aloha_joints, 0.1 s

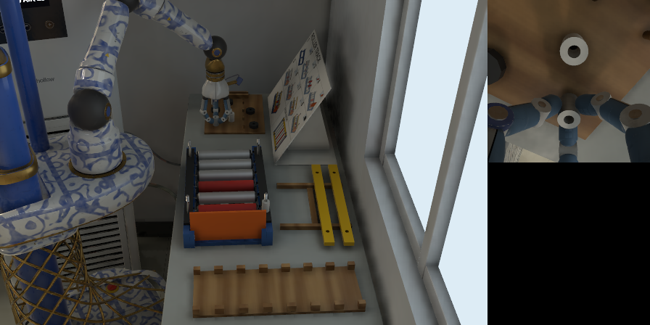R joints -50 45 -47 105 43 50 100, 501 124 34, -1 1 -100, -46 -89 0, 15, tips 0 -16 146, 14 8 146, -14 7 146. Torso joints 493. Base. Camera -302 -1437 1071, 41 71 -57, 87 -50 0
[-0.875, 0.783, -0.818, 1.828, 0.747, 0.877, 1.737, 0.11, 0.000, -0.016, 0.146, 0.014, 0.008, 0.146, -0.014, 0.007, 0.146, 0.493, 0.000, 0.000, 0.000]

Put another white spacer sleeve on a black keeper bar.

[-0.889, 0.756, -0.841, 1.831, 0.723, 0.900, 1.753, 0.00, 0.000, -0.010, 0.144, 0.008, 0.004, 0.143, -0.008, 0.004, 0.143, 0.493, 0.000, 0.000, 0.000]
